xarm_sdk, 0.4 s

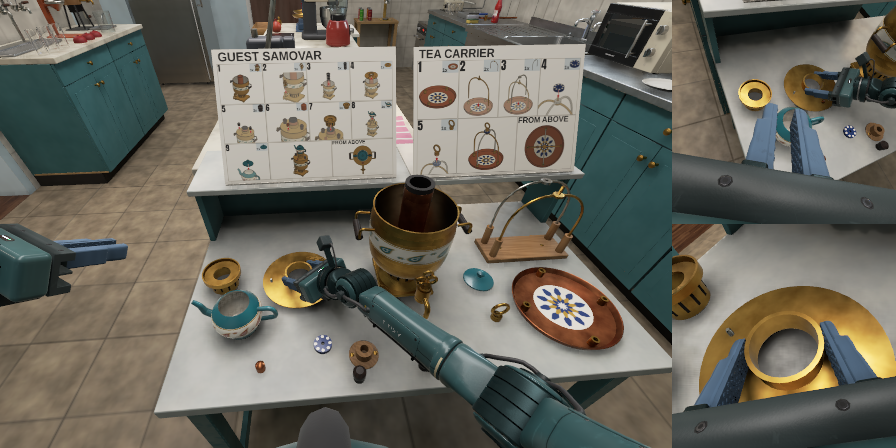R 612 71 773, 63 59 -50, 68 -73 -1, 65. L 423 294 1048, 72 -38 -58, -46 -89 0, 14. Base. Camera 115 -2 1345, 76 -2 -65, -3 -100 0
right.set_servo_cartesian([612.5, 70.9, 772.8, -179.1, -59.7, 42.0])
right.set_gripper_position(500)
left.set_servo_cartesian([423.1, 294.2, 1047.5, 179.7, -54.7, -27.5])
left.set_gripper_position(107)
base.move(0.0, 0.0, 0.0)

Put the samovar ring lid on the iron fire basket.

right.set_servo_cartesian([592.8, 66.8, 857.1, -179.2, -60.1, 42.1])
right.set_gripper_position(432)
left.set_servo_cartesian([422.5, 294.1, 1048.0, 179.8, -54.7, -27.5])
base.move(-0.1, 0.1, 0.0)
